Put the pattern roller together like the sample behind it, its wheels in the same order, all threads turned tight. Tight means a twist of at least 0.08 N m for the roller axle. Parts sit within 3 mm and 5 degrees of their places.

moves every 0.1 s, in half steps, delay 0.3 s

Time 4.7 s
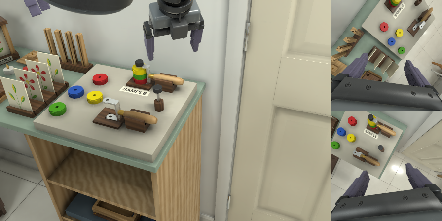C538 R499594425493593536597497525094e482516331 L404593493525595481509478403094e314519502

hold
B500496500
B500486500
B500472500
B500459501
B500449501
B500442501
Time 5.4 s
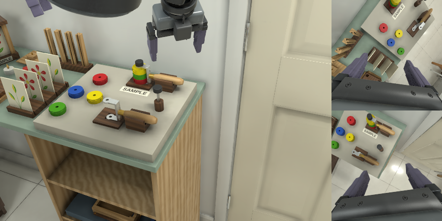C538 R503594423493593536597497525094e484516330 L407593492525595481509478403094e316519501

B500440500
B500442500
B500447501
B500454501
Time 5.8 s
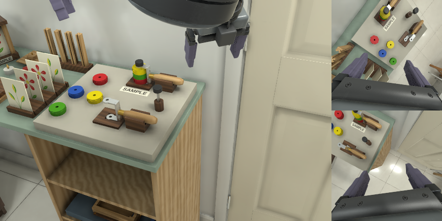C538 R525594414493593536597497525094e504516321 L429593482526595481509478403094e336519492

B500465500
B500478500
hold
hold
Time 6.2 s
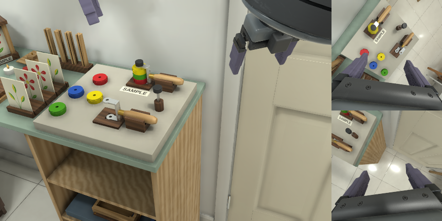C538 R546593405493593536597497525094e527516312 L450593473526595481509478403094e358519483

hold
hold
hold
hold
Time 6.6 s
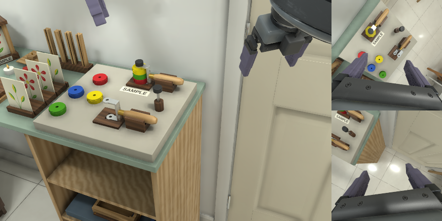C538 R548594404493593536597497525094e532516310 L452593472525595481509478403094e363519481

hold
L493522509505496497482
L483546518509494493500
L470570526511490492500
L467586534514486488500
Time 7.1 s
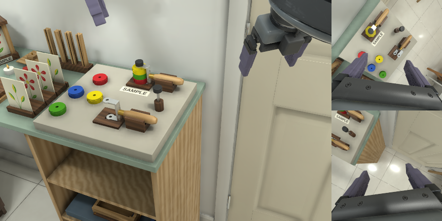C538 R549594404493593536597497525094e532516310 L452593472525595481509478403094e363519481

L463594535516486486500
L463594535518486486500
L464594537518484488500
L464594537516484488500
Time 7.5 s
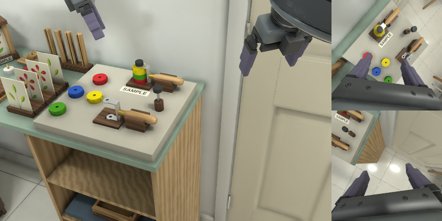C538 R549593404493593536597497525094e532516310 L447608478533594491516485402076e353526479

L473594534514486490500
L484594528513490492500
L499580518509494495500
L509564507
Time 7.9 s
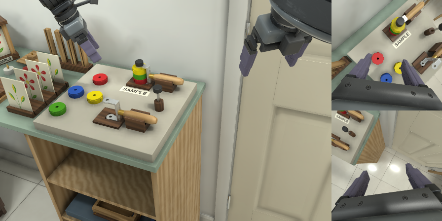C538 R549594404493593536597497525094e532516310 L439629486541591507526495403076e341537474

L514550504
L510542501500500498500
L504524501
hold
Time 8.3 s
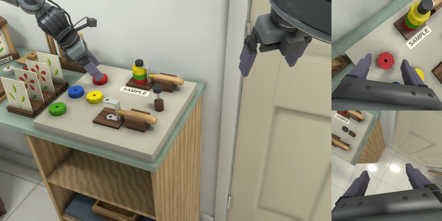C538 R549594404493593536597497525094e532516310 L438647490544589514530500405076e344545469

hold
hold
L500500500500500500460
L500500500500500500460
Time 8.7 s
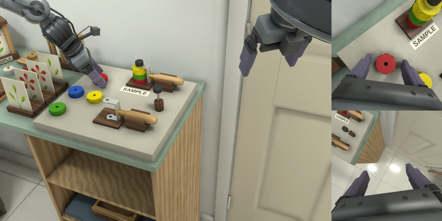C538 R549594404493593536597497525094e532516310 L439652490544588514530500405076e347548467

L500500500500500500460
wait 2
L500500500500500500460
L500500500500500500460
L500500500500500500490
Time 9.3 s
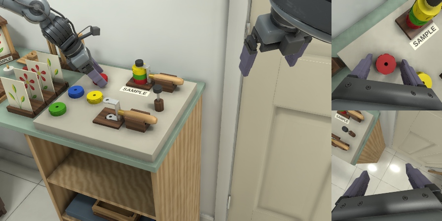C538 R549594404493593536597497525094e532516310 L439652491544588514531500405065e347548467

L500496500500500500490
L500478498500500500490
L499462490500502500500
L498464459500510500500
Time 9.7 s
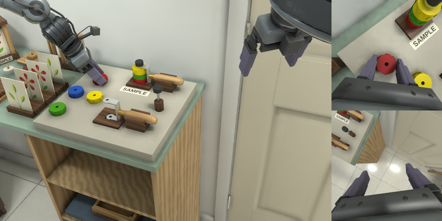C538 R549594404493593536597497525094e532516310 L439652490544588514530500405048e347548467

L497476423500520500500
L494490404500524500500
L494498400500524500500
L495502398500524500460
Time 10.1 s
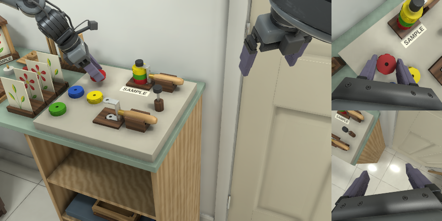C538 R549594404493593536597497525094e532516310 L439645484545588512525500403049e343545469

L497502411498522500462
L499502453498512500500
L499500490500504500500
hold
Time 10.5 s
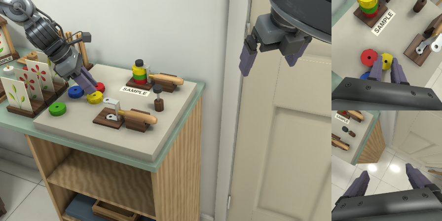C538 R549594404493593536597497525094e532516310 L438645462547588504507500400017e339546468

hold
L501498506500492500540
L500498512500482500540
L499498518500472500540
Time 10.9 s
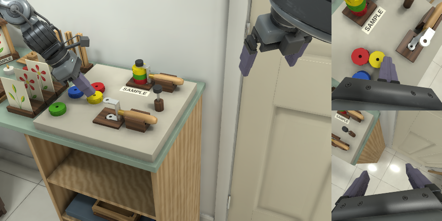C538 R549594404493593536597497525094e532516310 L438645458547588502503500400000e339546468

L501496522500466500540
L500494524500462502540
L500494524500462502540
L500494524500464500540
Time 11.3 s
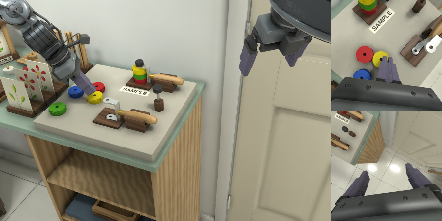C538 R549594404493593536597497525094e532516310 L438644461546588509519500402009e338547467

L500494524500464500531
L500496524500462500500
L500496524500462500500
L499496524500464502500
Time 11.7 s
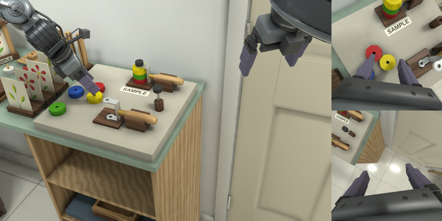C538 R549594404493593536597497525094e532516310 L438643467541589521546500411067e338550465

L497498524500464502500
L499502524500462500500
L499510522500466500500
L501524520500474500500
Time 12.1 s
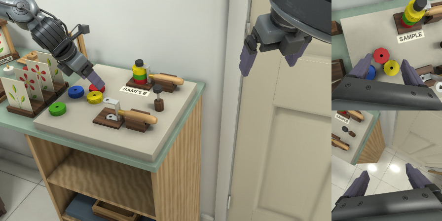C538 R549594404493593536597497525094e532516310 L437642472532589532570500428076e340553462

L502536514500484500500
L503540508
L503538507
L502522502500500500500
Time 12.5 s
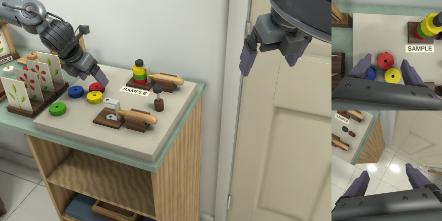C538 R549594404493593536597497525094e532516310 L437646477524589538584500446076e343557458

L500506500
hold
hold
L500500500500500500460
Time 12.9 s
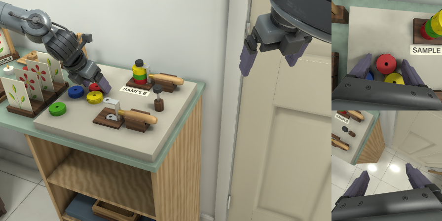C538 R549594404493593536597497525094e532516310 L438652478524589538585500448076e347559457

L500500500500500500460
L500500500500500500460
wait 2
L500500500500500500460
L500500500500500500460
L500500500500500500490
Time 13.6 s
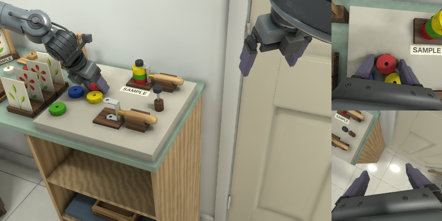C538 R549594404493593536597497525094e532516310 L438652478524589538585500448055e347559457

L500496502500500500490
L499478504500500500490
L499460506500502500500
L501454494500514500500
L501462478500526500500
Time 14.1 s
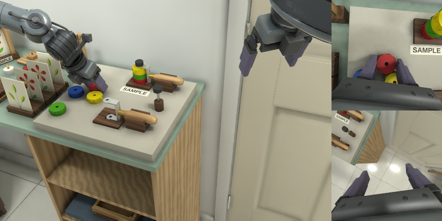C538 R549594404493593536597497525094e532516310 L438651478524589538585500448049e347558457

L499480467500532500500
L500496462500534500500
L502502458500534500500
L500504458500536500500
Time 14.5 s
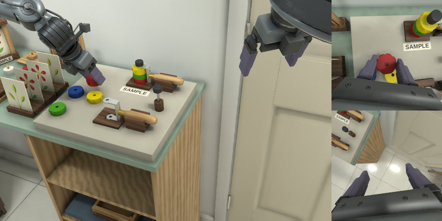C538 R549594404493593536597497525094e532516310 L438643475529589535577500437049e343556460

L498504459500536500500
L498504459500534500500
L500504458498534500500
L498504459498536500500
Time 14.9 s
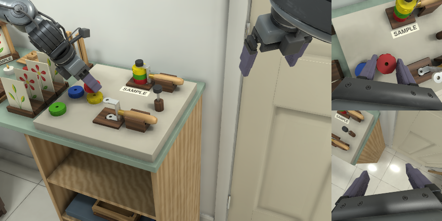C538 R549594404493593536597497525094e532516310 L438643466537589526557500418049e340553463

L498504459500536500500
L500504458500534500500
L504504460500534500500
L507506465500536500500
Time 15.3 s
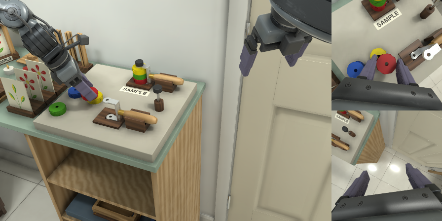C538 R549594404493593536597497525094e532516310 L437644457543589515533500406049e338550465

L515506470500534500500
L520506477500532500500
L521504483500526500500
L516504488500518502500
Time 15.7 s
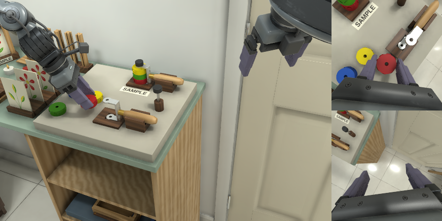C538 R549594404493593536597497525094e532516310 L438645448545589503506500400049e340549466

L509500493500510500500
hold
hold
hold
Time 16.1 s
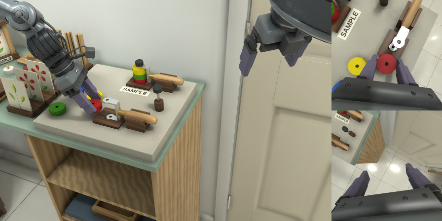C538 R549594404493593536597497525094e532516310 L442646445545589496490500401049e346548467

L517508492
L535514485
L545516480
L545514484
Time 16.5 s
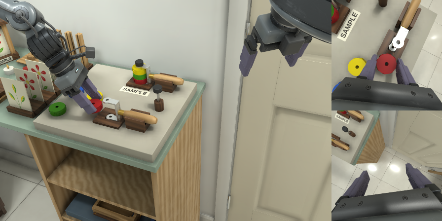C538 R549594404493593536597497525094e532516310 L443646445545589495489501401049e346548467

L534510487
L522506491
L509504495
L502502498500500500527
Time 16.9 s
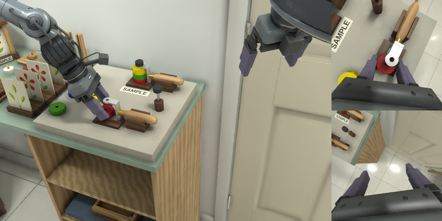C538 R549594404493593536597497525094e532516310 L451649441545589495489500401049e355551464

hold
hold
hold
hold
hold
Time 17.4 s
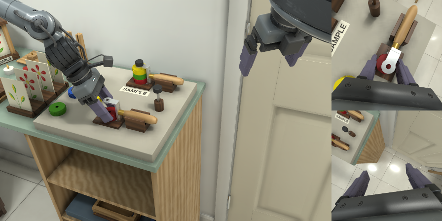C538 R549594404493593536597497525094e532516310 L454650440545589495489500401049e358552463

hold
hold
hold
hold
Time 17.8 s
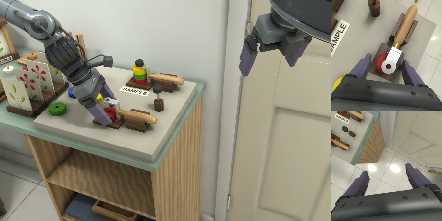C538 R549594404493593536597497525094e532516310 L454650440545589495489500401076e358552463

L479488503500492502500
L459476506500484502500
L442466510500478502500
L433462513499474504500
L423468517499472504500
L414480522499470504500
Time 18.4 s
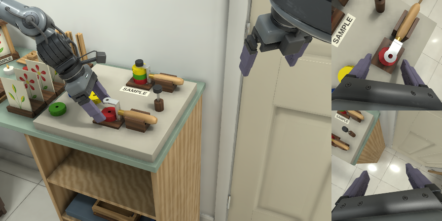C538 R549594404493593536597497525094e532516310 L448647441544590499497500400076e353551464

L407492525499468504500
L407502529499468504500
L415510526499472504500
L430518524500476502500
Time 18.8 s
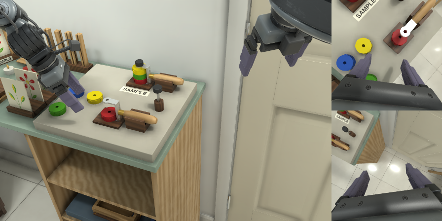C538 R549594404493593536597497525094e532516310 L432641445541591507516500401076e336548466

L460532514500484502500
L485544508
L504544503
L504538503
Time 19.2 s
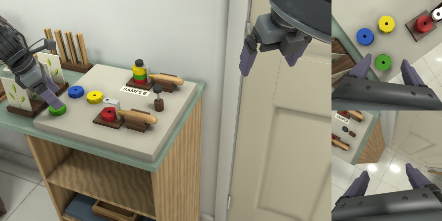C538 R549594404493593536597497525094e532516310 L413644451536592515539500408076e320545463

L504520503
L502506500
hold
hold
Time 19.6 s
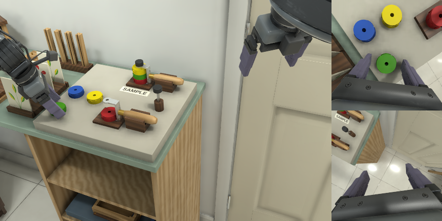C538 R549594404493593536597497525094e532516310 L413652452535592516540500408076e322548461

L500500500500500500460
L500500500500500500460
L500500500500500500460
hold
L500500500500500500460
L500500500500500500460
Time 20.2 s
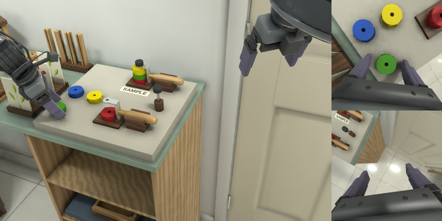C538 R549594404493593536597497525094e532516310 L413653452536592516540500408076e323549461

L500496500500500500490
L500480500500500500490
L506466501500502500490
L525464498500512500500
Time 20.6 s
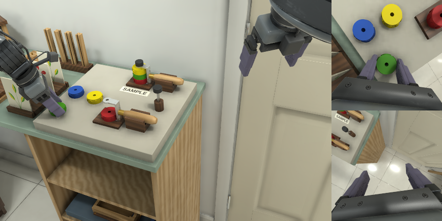C538 R549594404493593536597497525094e532516310 L413653452536592516540500408049e323549461

L548468493500524500500
L560482491500530500500
L560494491498532500500
L560498489498532500500
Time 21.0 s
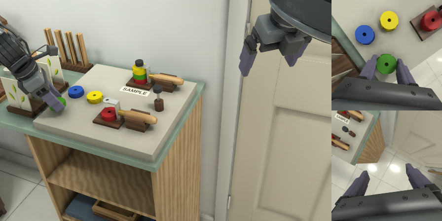C538 R548594404493593536597497525094e532516310 L415647452536592515536500407049e323547463

L560498491500532500500
L556500488500530500500
L551502485500528500500
L539502485500522500500
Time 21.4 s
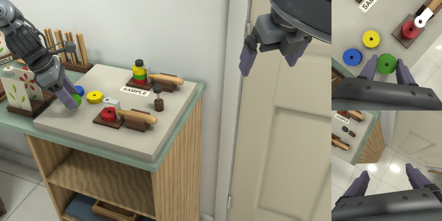C538 R549594404493593536597497525094e532516310 L428644449539592505513500401049e334547466

L526502490500514500500
L513502494500508500500
hold
hold
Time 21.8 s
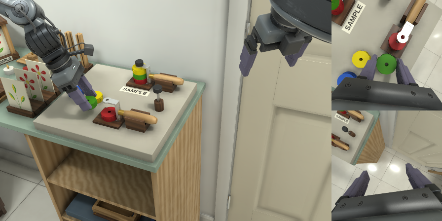C538 R549594404493593536597497525094e532516310 L439644446539592497492500400049e346547468

hold
L513502496
L528502490
L539502483
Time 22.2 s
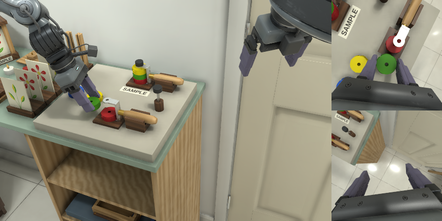C538 R549594404493593536597497525094e532516310 L441645445539592495488500401049e348547468

L541502484
L537502485
L532502487
L524502489
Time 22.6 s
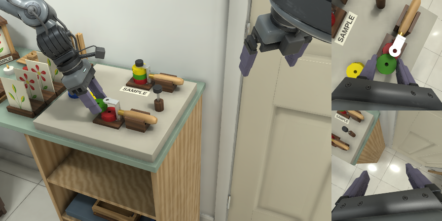C538 R549594404493593536597497525094e532516310 L448645443539592495488500401049e353548466

L515502494
hold
L502500500500500500527
hold
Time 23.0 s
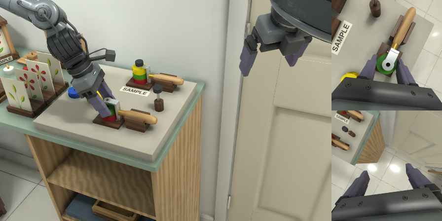C538 R549594404493593536597497525094e532516310 L454646440539592495489500401049e360550464

hold
hold
hold
hold
L500502500
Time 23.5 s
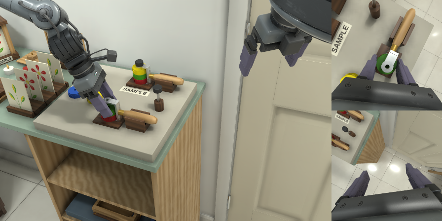C538 R549594404493593536597497525094e532516310 L454646440539592495489500401049e361550464

hold
hold
hold
Re498506500
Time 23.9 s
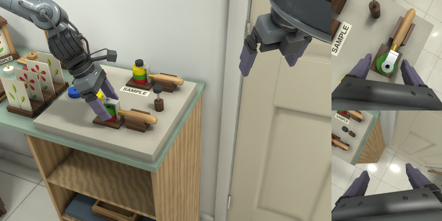C538 R549594404493593536597497525094e532516310 L454646440539592495489500401076e361550464

Re492526501
Re488536500
Re488538502
Re487540506
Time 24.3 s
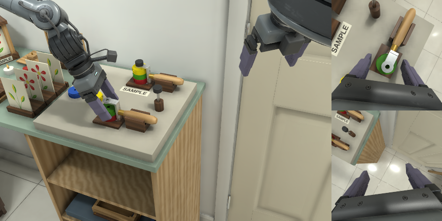C538 R549594404493593536597497525094e531517310 L454646440539592495489500401076e361550464

R498500502500498500468e489536508 L498498502500498500500
R484506514496486499500e512498518 L481488503500494500500
R466514525492470499500 L463480505500488498500
R459514530492464497500 L460478510500486498500
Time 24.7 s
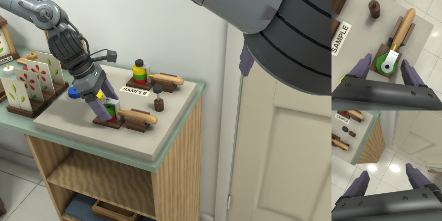C538 R549593404493593536597497526094e529526311 L454646440539592495489500401076e361550464

R459514528494466497500 L464482511500488498500
R464514527494466497500 L468482510500488498500
R464514525494466497500 L466484511498488498500
R460516526493464495500 L472490528500486498500
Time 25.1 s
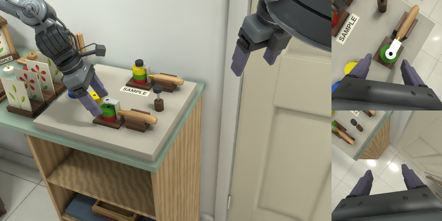C538 R541596410488595529589497546067e534521317 L447642442540592499497500400076e353549466

R451520533491456495500 L478500551500482498500
R447518543493450493500e497558578 L484504566501480496500
R443520546493448491500e504530585 L488508569501480496500
R441522546492446489500e509504592 L491514563500482498500
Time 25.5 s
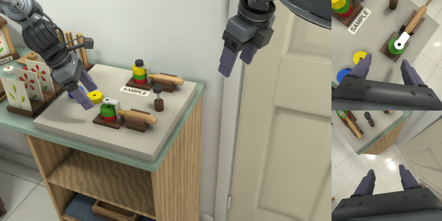C538 R533600415484597520572498569062e538522328 L440639447541591503508500400076e344548467

R440522550494442489500e508492600 L494522554500486498500
R435526555494434487500e503492607 L499534534500490498500
R429530558496430485500e491494616 L502544514
R427528560498430484500e483490615 L503544505
